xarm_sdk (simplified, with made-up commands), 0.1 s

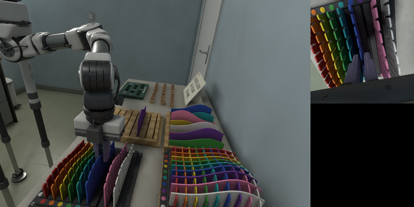R 742 -362 59, 1 0 -100, 100 -1 1, 10. Base. Camera 885 -706 397, -4 90 -43, 99 9 10
arm.set_servo_cartesian([741.8, -362.5, 59.3, 179.4, 0.3, 89.1])
arm.set_gripper_position(78)
base.move(0.0, 0.0, 0.0)

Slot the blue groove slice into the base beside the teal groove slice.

arm.set_servo_cartesian([741.9, -362.4, 59.2, 179.3, 0.2, 89.2])
arm.set_gripper_position(133)
base.move(0.0, 0.1, 0.0)
